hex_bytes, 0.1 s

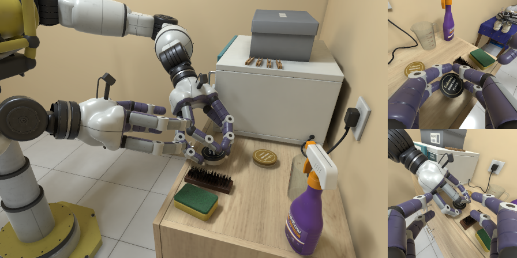R -66 359 624, 81 34 48, 55 -15 -82, 110, tips 29 -68 234, 29 67 234, -29 68 234, -29 -68 234. L 68 441 637, 38 59 -71, -88 0 -47, 0, tips 29 11 234, 29 -12 234, -29 -46 235, -29 47 234. Camera 501, 0 51 86, 100 -1 0

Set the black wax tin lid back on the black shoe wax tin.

83880A80788C76879C74C8008008008008008008008008008008008007D580481F800800800FFF800800800800800800800800800800800800
